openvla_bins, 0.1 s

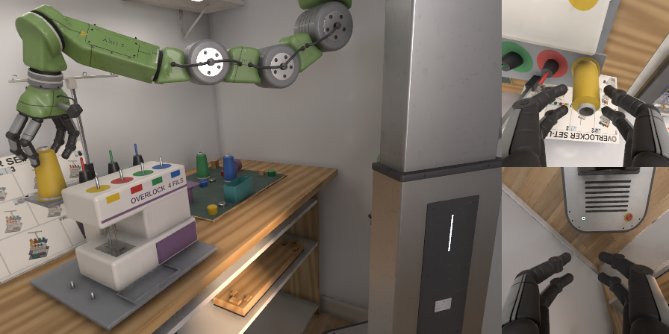R 504 224 1227, 7 96 28, -97 13 -20, 40, tips 18 -28 146, 18 28 147, -18 28 147, -18 -28 147. L -446 -29 714, -24 89 38, -39 27 -88, 53, tips 19 35 147, 18 -35 147, -18 -35 147, -18 35 147. Base. Camera 1236, -7 -96 -27

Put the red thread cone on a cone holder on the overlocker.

128 128 128 128 128 128 81 128 128 128 128 128 128 128 128 128 128 128 128 136 117 135 127 134 129 108 128 128 128 128 128 128 128 128 128 128 128 128 128 128 128
